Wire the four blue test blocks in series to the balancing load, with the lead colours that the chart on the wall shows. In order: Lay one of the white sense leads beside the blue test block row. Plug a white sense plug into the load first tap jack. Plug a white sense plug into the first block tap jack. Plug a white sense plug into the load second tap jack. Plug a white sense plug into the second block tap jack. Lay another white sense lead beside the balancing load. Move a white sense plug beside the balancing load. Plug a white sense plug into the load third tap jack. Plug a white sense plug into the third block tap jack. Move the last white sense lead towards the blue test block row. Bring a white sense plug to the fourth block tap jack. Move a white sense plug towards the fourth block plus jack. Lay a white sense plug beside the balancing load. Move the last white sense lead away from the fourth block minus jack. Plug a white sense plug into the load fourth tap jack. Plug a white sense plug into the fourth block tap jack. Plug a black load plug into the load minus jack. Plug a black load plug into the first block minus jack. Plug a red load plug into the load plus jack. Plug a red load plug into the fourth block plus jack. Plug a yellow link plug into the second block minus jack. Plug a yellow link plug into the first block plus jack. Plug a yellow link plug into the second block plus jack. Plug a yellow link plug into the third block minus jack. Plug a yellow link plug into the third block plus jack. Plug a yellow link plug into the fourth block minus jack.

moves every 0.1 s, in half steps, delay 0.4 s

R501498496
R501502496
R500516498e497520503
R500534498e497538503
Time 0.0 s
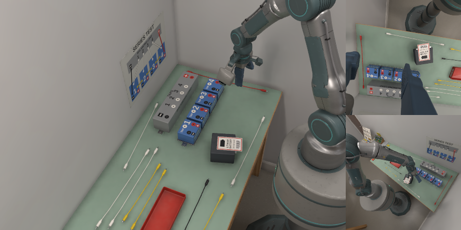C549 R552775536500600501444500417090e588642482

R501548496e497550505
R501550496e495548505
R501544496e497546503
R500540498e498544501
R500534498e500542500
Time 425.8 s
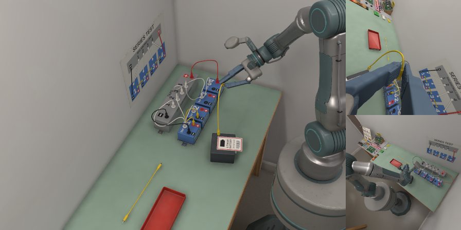C549 R532755520416549477455459580007e604652474

R570530595475540510500
R571534591477534509500
R574538587482530506500
R573540583488526505500
R567538572493522503500
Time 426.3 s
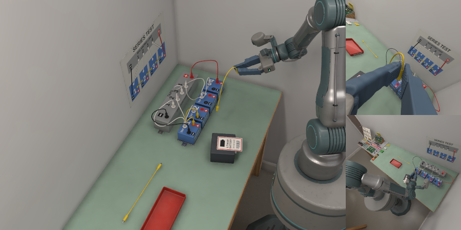C549 R550761546407538502496485599007e612659489

R558536559496516501500
R547528546500510500500
R537522534500506500500
R524514520
R511506507500502498500
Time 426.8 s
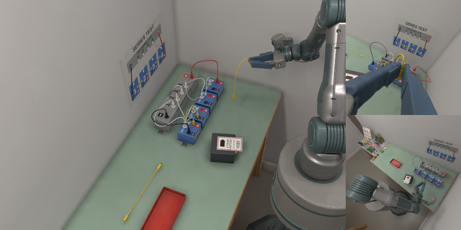C549 R568771568408534519520499598007e622668503

hold
hold
hold
hold
hold
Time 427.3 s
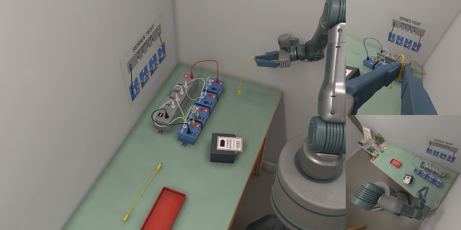C549 R575775575409534522523499597007e626674509

R499496494
hold
hold
hold
hold
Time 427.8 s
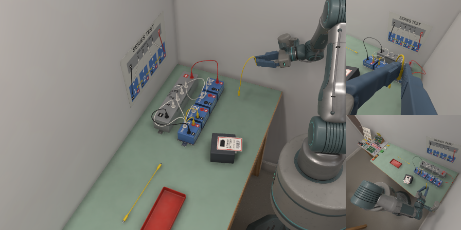C549 R575775575409535522524499597007e626674509

hold
hold
hold
hold
hold
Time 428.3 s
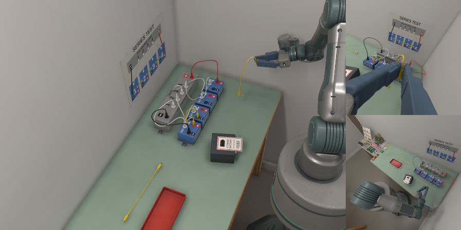C549 R575775574409535522524499597007e626674509

hold
R499526496
R499558496
R497594497501500502500
R497612497501500504500
R491628494502500509500
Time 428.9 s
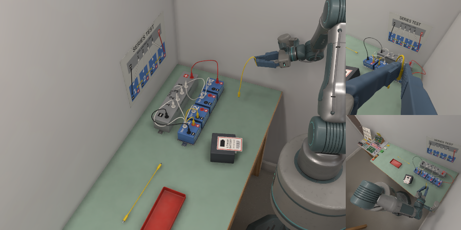C549 R575775574409534522524499597007e626674509

R487630495503502513500
R479634493503502515500
R473632492505502515500
R458626488505500515500
R440614486505500515500
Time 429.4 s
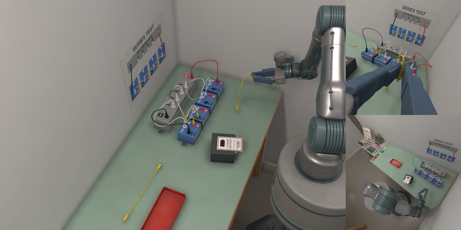C549 R573803574407530522523499597007e628692524

R410578481505502514500
R387536475505502514500
R375484474505502515500
R376452475503502515500
R378436477503500513500
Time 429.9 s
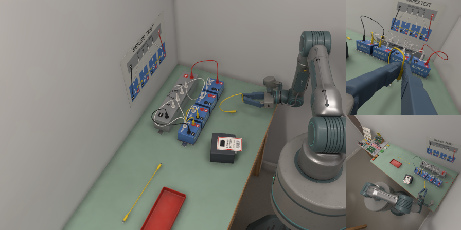C549 R562836572404515523523499597007e624730540

R380444478504500511500
R391464482502500509500
R409486485
R436508491
R460522495
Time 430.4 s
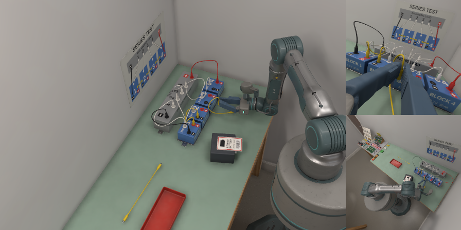C549 R529829567403502524524499597007e598735539

R484520498
R496506499
hold
hold
R501504496
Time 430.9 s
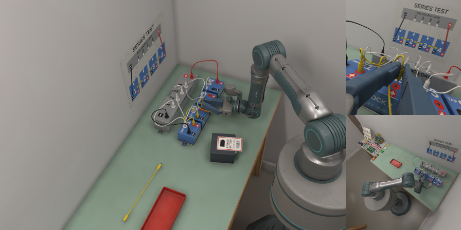C549 R511830564403499524524499597007e580736535

R501510496
R503514497
R502512499
R501508496
R501502496
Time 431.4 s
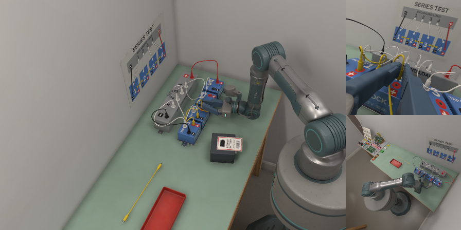C549 R511831564403500524524499597007e579738535

R500498498502500500507
hold
R500496498500500500500
hold
hold
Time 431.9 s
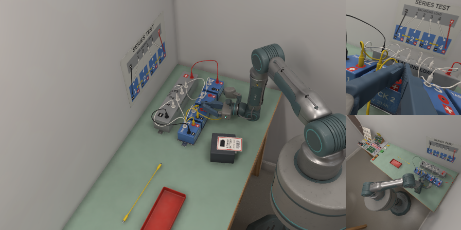C549 R511834564403499524524499597001e579741535

hold
R505476497499494498520
R505458495498488491500
R502458492501472480500
R495474488502458466500
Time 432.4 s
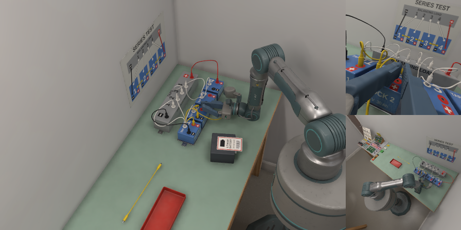C549 R511834564403499524524499597006e579741535

R494486492509452455500
R493492494514452450500
R493496496521456447500
R492498498527460445500
R492498500534464444500
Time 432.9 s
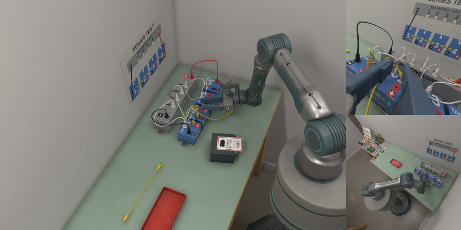C549 R511827563401517502501497600026e583728535

R491500502537466447500
R493502503541468450500
R495502505542472452500
R493502504540476460500
R489504504534480469500
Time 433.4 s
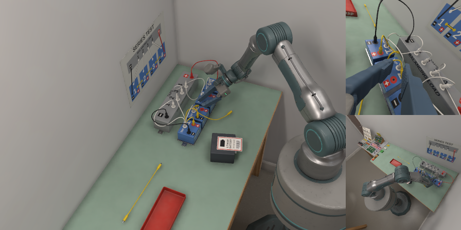C549 R509827563425562479461484591026e580711528

R485512503523488481500
R484516500513494489500
R490514498507496496500
R495504497502498499500
hold
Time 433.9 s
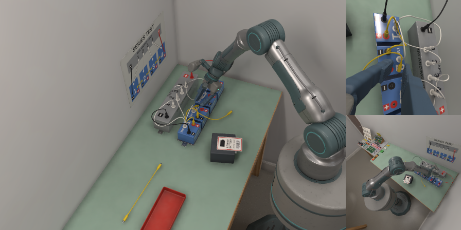C549 R506828565455589491436474572026e569701517

hold
R495508495505502497500
R490518491508504494497
R486526490
R489526493
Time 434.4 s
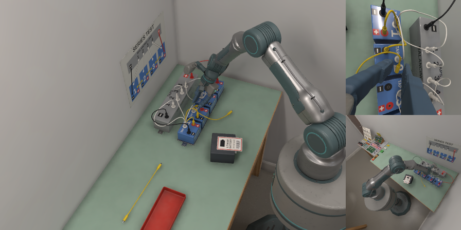C549 R504831566458590494433474570026e566702516

R495524495500500500496
R497516493
hold
hold
hold
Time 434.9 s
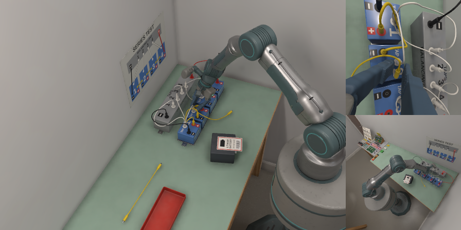C549 R501837565461592498434473570020e563705515

R502498499500500500496
hold
R501498496500500500485
hold
hold
